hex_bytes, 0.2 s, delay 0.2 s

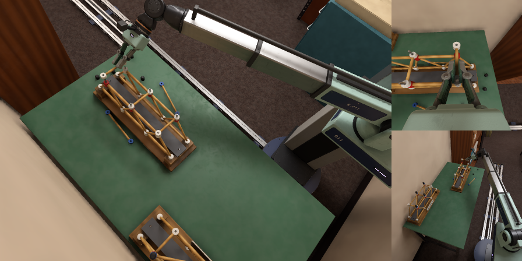R -182 771 565, -57 57 -59, -72 0 69, 7. Base. Camera 1012, 12 92 38, 99 -12 0

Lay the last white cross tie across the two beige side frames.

7D0800820800800800FFF800800800
